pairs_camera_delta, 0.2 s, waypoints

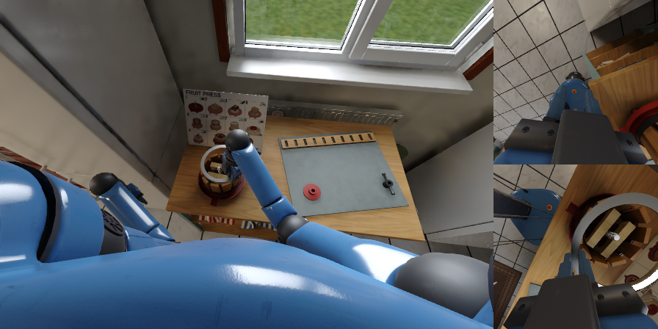R -58 50 784, -13 55 83, -56 -73 40, 15. L -451 170 801, 0 48 88, 67 -65 36, 36. Base. Camera 910, 0 -48 -88

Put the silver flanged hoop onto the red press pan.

R: position x=-16 y=+9 z=+17 rotation rx=+0.5 ry=-0.5 rz=-0.9 grip=-15 | L: position x=+0 y=+0 z=+0 | base forward=+0 left=+0 turn_left=+0.0
